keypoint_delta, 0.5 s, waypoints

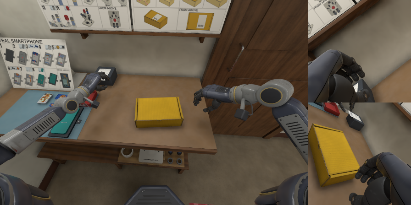R 201 424 334, -15 98 15, -72 -21 66, 30, tips 15 25 125, 21 69 125, 4 69 125, -13 69 122, -27 72 110. L -263 463 529, 24 70 67, -24 72 -66, 24, tips 15 -27 124, 21 -66 125, 4 -67 125, -12 -67 122, -28 -69 109. Base. Head 0 50. Camera 586, 0 77 64, 100 0 0

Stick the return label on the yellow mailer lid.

R500500500503501497497499503t500500500i500500500m500500500l500500500 L433516474471463549454459533t500500500i500500500m500500500l500500500 B500500500
